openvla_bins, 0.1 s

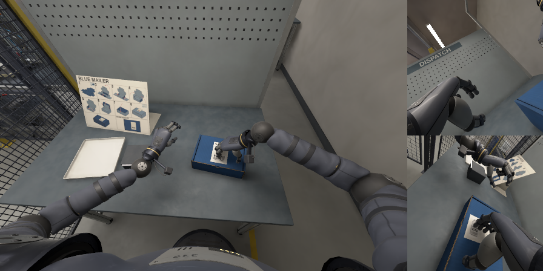R 112 103 655, 9 66 75, -92 -24 32, 70, tips 15 5 124, 21 89 125, 4 90 125, -13 89 122, -27 92 108. L -131 -12 690, 35 -23 91, -24 92 32, 45, tips 15 -17 124, 24 -77 125, 7 -76 125, -10 -40 66, -21 -39 59. Base. Head 4 51. Camera 679, 0 -63 -78

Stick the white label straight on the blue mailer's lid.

128 131 131 128 128 128 186 128 128 128 128 128 128 128 127 128 128 128 128 128 128 128 128 128 128 128 128 128 118 128 128 128 128 128 128 128 128 128 128 128 128 128 128 128 128 128 128 128 128
